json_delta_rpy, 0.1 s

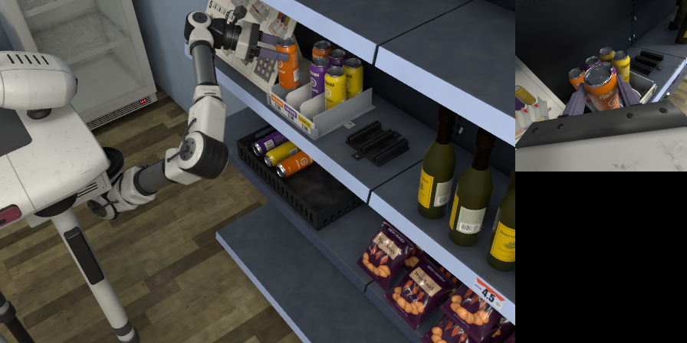R 764 -82 531, 74 -57 -34, -61 -79 -1, 52. Base. Camera 90 -1113 1259, 35 65 -68, 83 -55 -11

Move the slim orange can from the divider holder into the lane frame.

{"arm": {"position": {"x": 7.3, "y": 0.0, "z": -1.4}, "grip": 0.39}}
